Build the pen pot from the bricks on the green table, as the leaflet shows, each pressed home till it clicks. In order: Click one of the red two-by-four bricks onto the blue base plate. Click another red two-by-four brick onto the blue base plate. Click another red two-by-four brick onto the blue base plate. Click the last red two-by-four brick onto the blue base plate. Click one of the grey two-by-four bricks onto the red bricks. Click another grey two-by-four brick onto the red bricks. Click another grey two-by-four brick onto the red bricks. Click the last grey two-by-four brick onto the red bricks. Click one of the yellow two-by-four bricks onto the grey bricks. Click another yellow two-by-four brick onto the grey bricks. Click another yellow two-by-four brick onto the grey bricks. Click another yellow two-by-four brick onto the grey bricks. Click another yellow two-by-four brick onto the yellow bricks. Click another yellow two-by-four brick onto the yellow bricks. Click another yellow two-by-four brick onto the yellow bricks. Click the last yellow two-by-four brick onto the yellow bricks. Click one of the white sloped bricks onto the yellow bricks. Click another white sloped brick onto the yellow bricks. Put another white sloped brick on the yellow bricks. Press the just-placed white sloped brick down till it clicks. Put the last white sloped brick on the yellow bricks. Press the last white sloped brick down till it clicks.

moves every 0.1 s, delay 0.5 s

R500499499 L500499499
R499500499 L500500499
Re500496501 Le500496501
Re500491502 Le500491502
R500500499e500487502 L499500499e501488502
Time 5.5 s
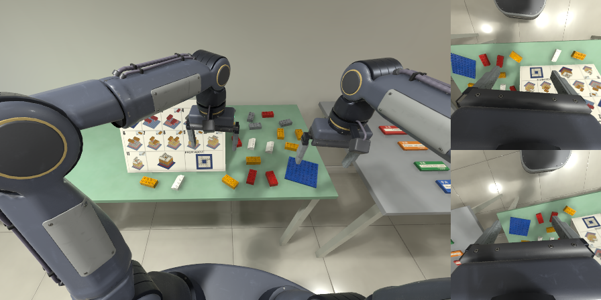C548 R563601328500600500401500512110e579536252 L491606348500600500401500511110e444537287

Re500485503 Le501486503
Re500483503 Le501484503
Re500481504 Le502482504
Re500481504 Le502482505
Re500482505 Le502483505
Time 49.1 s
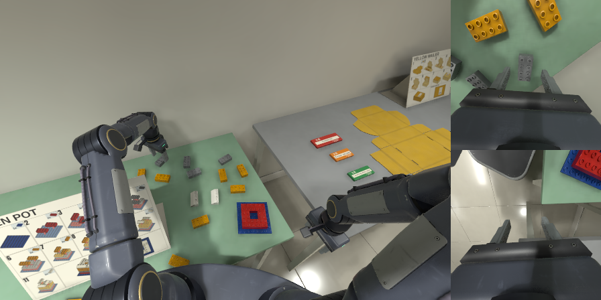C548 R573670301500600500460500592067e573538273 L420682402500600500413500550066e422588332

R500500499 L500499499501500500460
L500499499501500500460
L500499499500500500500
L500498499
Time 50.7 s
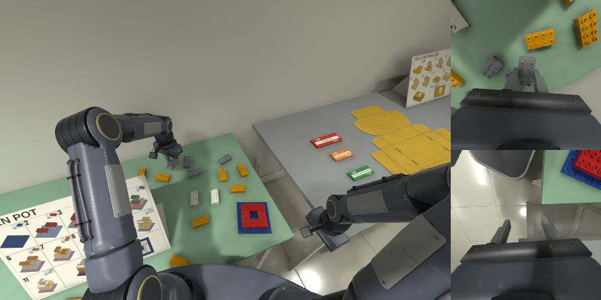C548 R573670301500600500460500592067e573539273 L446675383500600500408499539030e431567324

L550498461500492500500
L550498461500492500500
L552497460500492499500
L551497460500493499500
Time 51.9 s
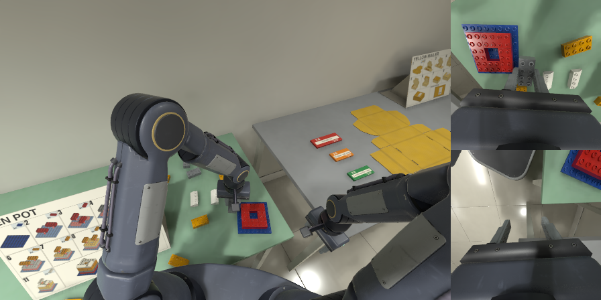C548 R573670301500600500460500592067e572539273 L511674332499600500400499505030e474551307

L499499500500500500500
L499499500
hold
hold
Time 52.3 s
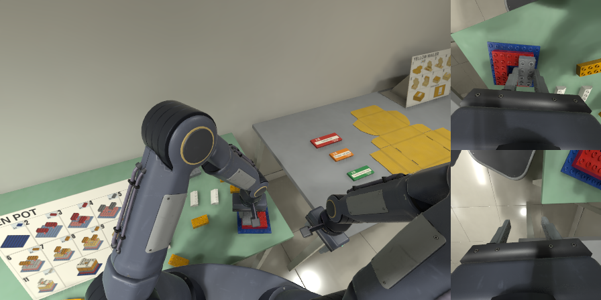C548 R573670301500600500460500592067e572539273 L519677325500600500400500501030e482553305

hold
L498500499
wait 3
L498502500500499500500
L498505501
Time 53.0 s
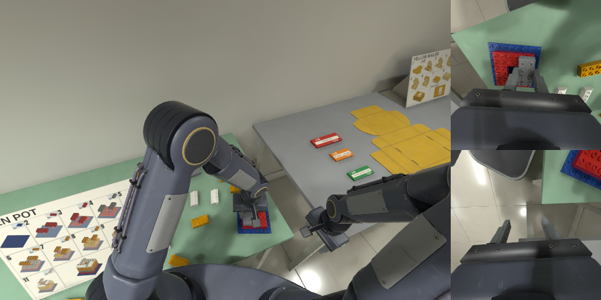C548 R573670301500600500460500592067e572539273 L519677325500600500400500501030e482553305

L499506501500499500500
L499505500
L499504499
L499505499
L499506499
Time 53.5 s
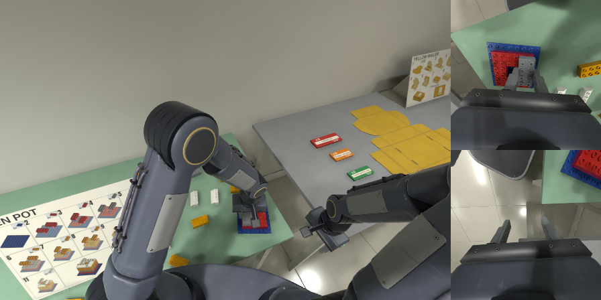C548 R573670301500600500460500592067e572539273 L519678326500600500400500500030e482554306

L498510498
L498512498
L497514498
L497515498
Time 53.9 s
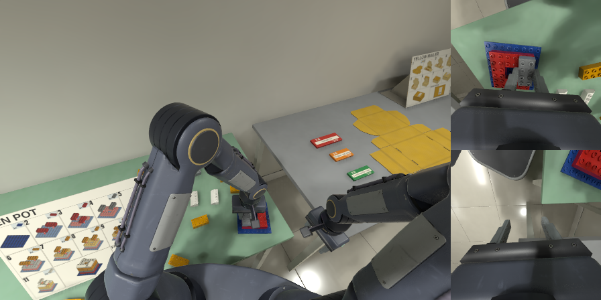C548 R573670302500600500460500592067e573539274 L519680326500600500400500500030e483555306

L498514498
L498508498
L499504499
L499503499
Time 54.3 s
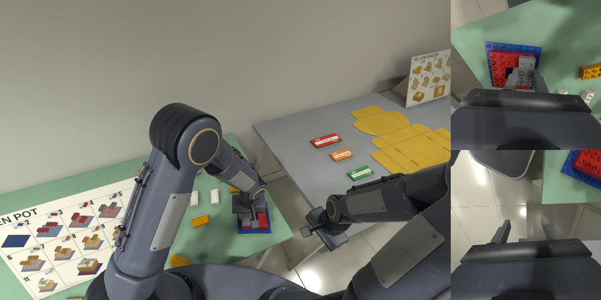C547 R573671302500600500460500592067e573539274 L519680326501600501400501500031e484555307

hold
hold
L499500499
L499498499
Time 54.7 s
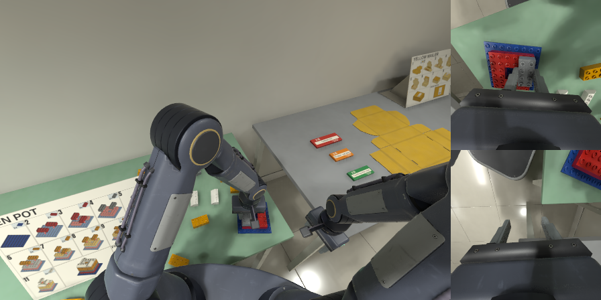C548 R573671302500600500460500592067e573539274 L519681326500600501400500500030e484555306

L499496499
L500495499
L500498499
L500502499
L499505499
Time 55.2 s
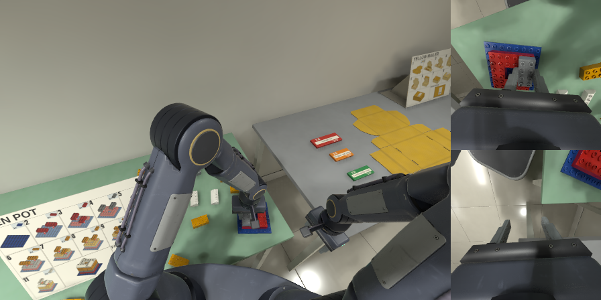C548 R573670302500600500460500592067e572539273 L519680326500600500400500500030e483555306

L499505500
L498506499
L498508499
L497511498500500500500
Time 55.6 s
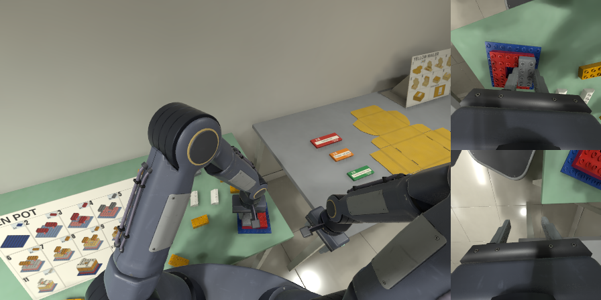C548 R573670301500600500460500592067e572539273 L519680326500600500400500500030e483554306

L497512498
L497510498
hold
L498505499
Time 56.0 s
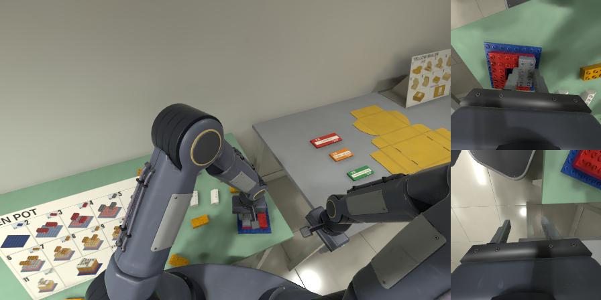C548 R573671302500600500460500592067e573539274 L519681326500600500400500500030e484555307

L498501499
L499500499
hold
L499500499
hold
L499500499500500500536
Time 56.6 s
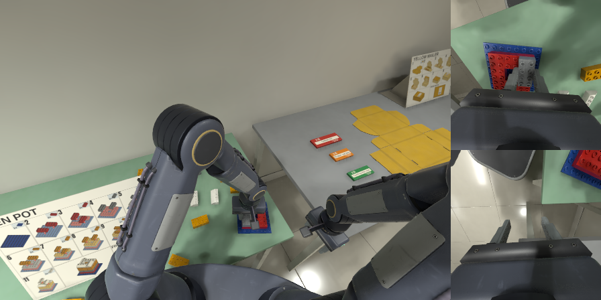C548 R573671302500600500460500592067e572539274 L519682326500600500400500500030e484555306

hold
L499499499
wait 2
L499497500
L499495500
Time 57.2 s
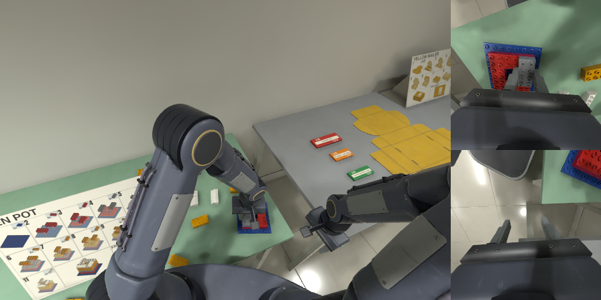C548 R573670301500600500460500592067e572539273 L519682326500600500400500500032e484555306

L499488499
L497481501
L485480515
L472482530500499500500
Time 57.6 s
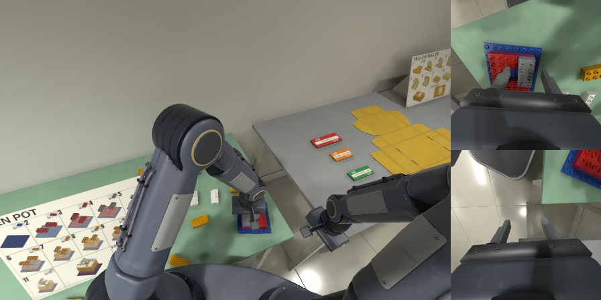C548 R573670301500600500460500592067e572539273 L519682326500600500400500500066e484555306

L463490540
L460497543500499500500
L459501543500498500500e469509520
L458502543e470511520
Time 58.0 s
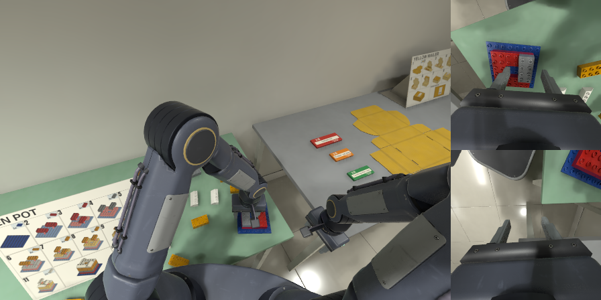C548 R573670301500600500460500592067e572539273 L518676327500600500400500500066e478551305

L459502543500499500500e474513518
L460502542500499501500e477514516
L460502543501498501500
L460501543
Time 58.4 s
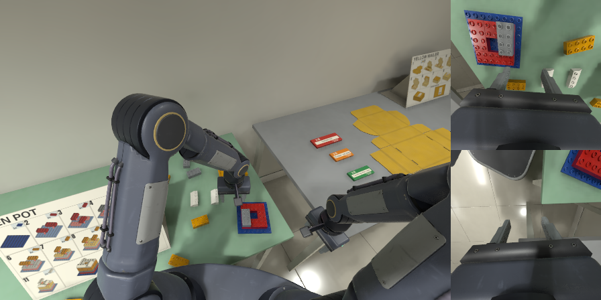C548 R573670301500600500460500592067e573539273 L502672344501600500400501499066e464553312

L459501544500499500500
L459502543500499500500
L459503543501498500500
L460504543
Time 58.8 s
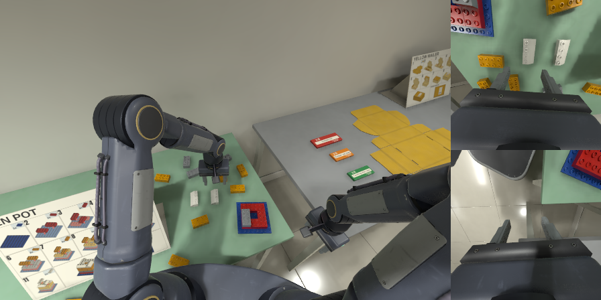C548 R573670301500600500460500592067e573538273 L485673364500600500400500497066e454558320

L464510539500499500500
L471516530500499500500
L482517518
L492514508
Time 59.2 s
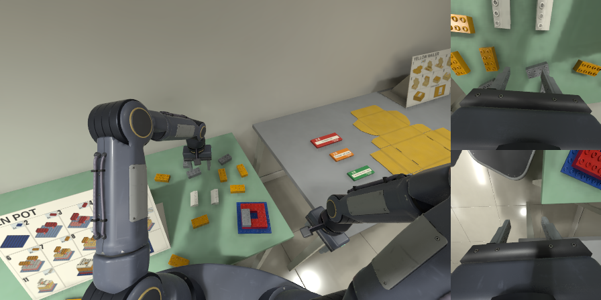C548 R573670301500600500460500592067e573538273 L468674383500600500400500495066e445567327

L499507502
hold
L500499499
hold
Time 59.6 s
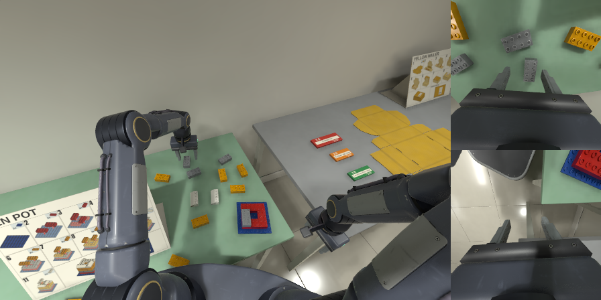C548 R573670301500600500460500592067e573538272 L453679398500600499400500493066e441580333

L500501499500500500460
L500509499500500500460
L499516499500500500460
L499512498
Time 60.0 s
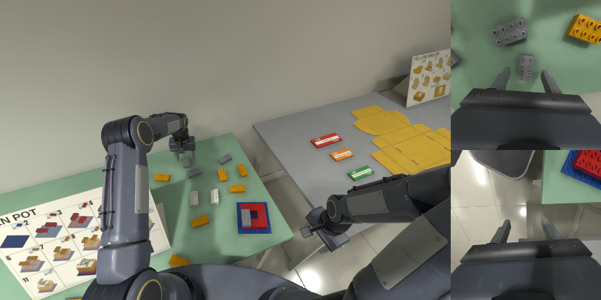C548 R573670301500600500460500592067e573538273 L452682400500600500400500493066e441582334

L499504499
L500499499501499500460
L500499499501499500460
L500499499500500500500
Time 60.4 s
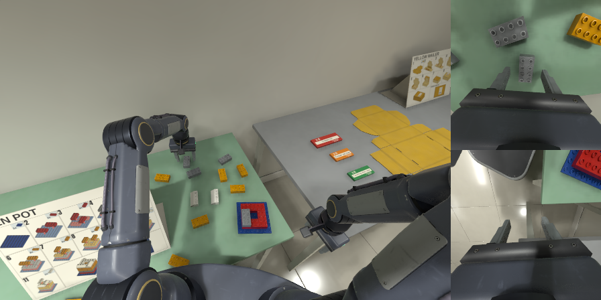C548 R573670301500600500460500592067e573538273 L452686400500600499400500493066e441584335

L500498499
L501489498
L504479496
L517472486500501500500
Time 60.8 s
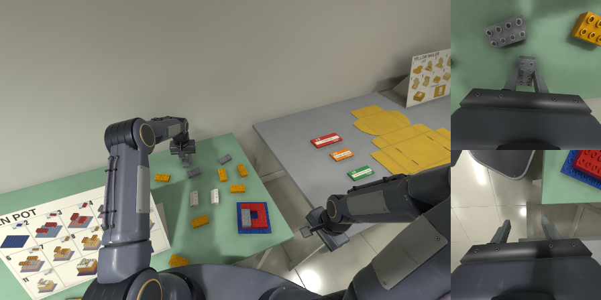C548 R573670301500600500460500592067e573538273 L452687400500600500400500492031e441584335

L532472474
L543479466500501500500
L547488462500501500500
L549494461500502500500
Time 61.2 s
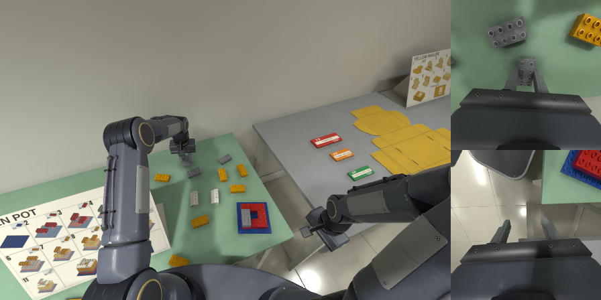C548 R573670301500600500460500592067e573538273 L453683399500600500400500492030e441581334

L549496461
L549496461499501500500
L549495460499501500500
L549495461500502500500
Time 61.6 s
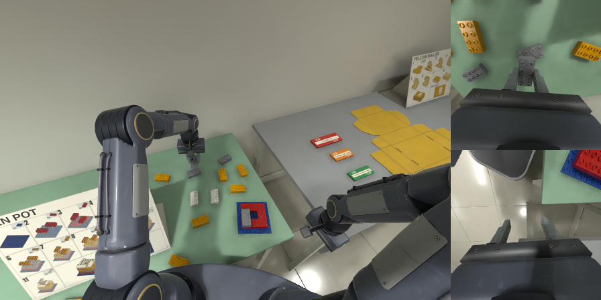C548 R573670301500600500460500592067e573538273 L469674386500600501400500494030e448568327

L548495461
L549496460500501499500e525493488
L548496461499501499500
L548496462499502500500
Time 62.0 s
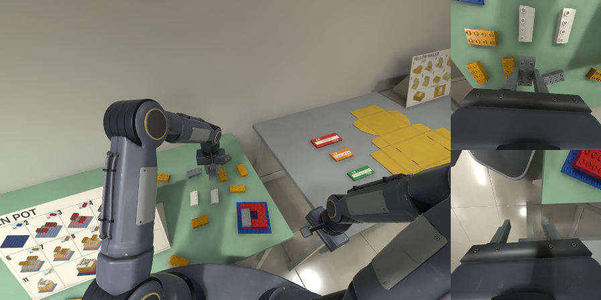C548 R573670301500600500460500592067e573538273 L491673369500600500400500496030e459560321

L547497462500502500500
L545499463
L538503469500501499500
L526507479
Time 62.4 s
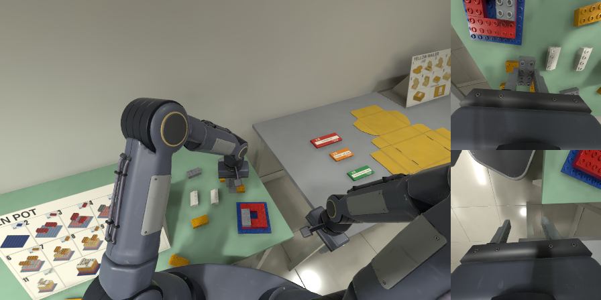C548 R573670301500600500460500592067e573539273 L512671352500600500400500498030e471557315

L513509489
L504506495
L500501498
hold
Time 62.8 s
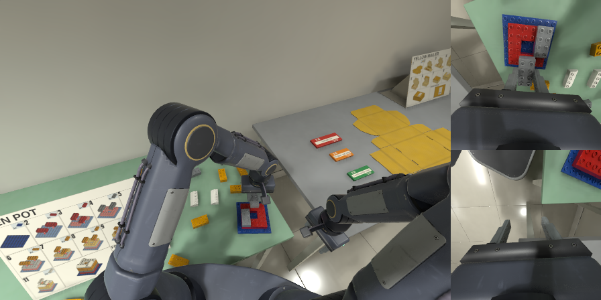C548 R573670301500600500460500592067e572539273 L531671337500600500400500500030e484557308

hold
L499506500
L499511500
L499511500500499501500
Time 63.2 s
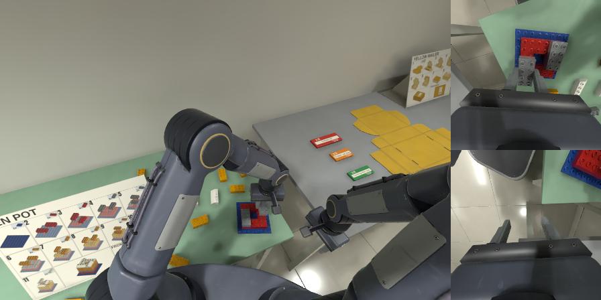C548 R573670301500600500460500592067e572539273 L535674334500600500400500500030e488558307

L499508500
L499506500
L499504500
L499504499
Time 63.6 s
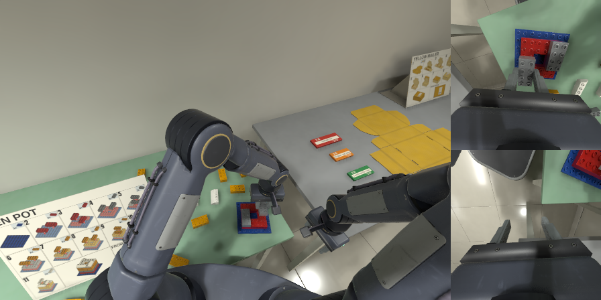C548 R573670301500600500460500592067e572539273 L535677334500600500400500500030e489560308

L499505499
L499506498
L498510498
L497513497
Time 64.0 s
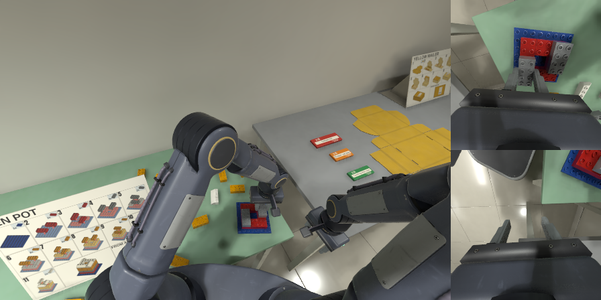C548 R573670301500600500460500592067e572539273 L535680334499600500400499499030e490562309

L497516497
hold
hold
L498509498
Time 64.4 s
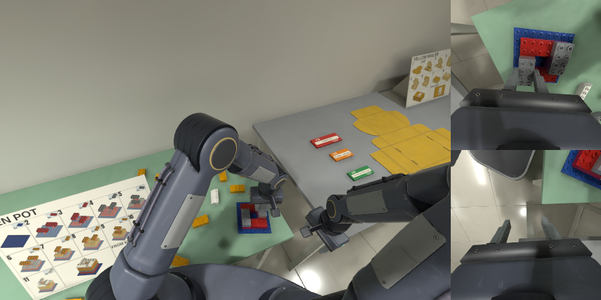C548 R573671302500600500460500592067e573539274 L535680334500600500400500499030e491562310

L499504498
L499503499
hold
hold
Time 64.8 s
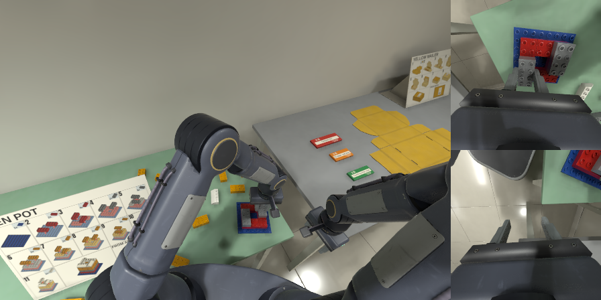C547 R573671302500600500460500592067e573539274 L535681335500600501400500499030e491562310

hold
L499500499
L499498499
L499496498
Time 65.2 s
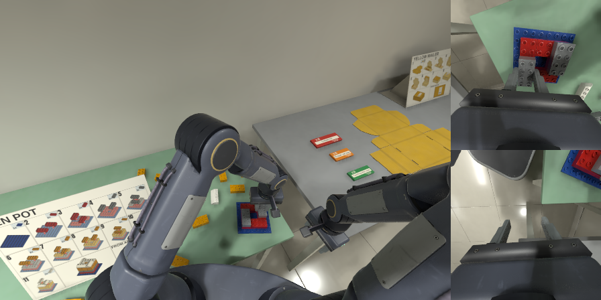C548 R573670302500600500460500592067e572539273 L535681334499600500400499499030e491562309

L499495498
L499498499
L499502499
L499504499
L499505499
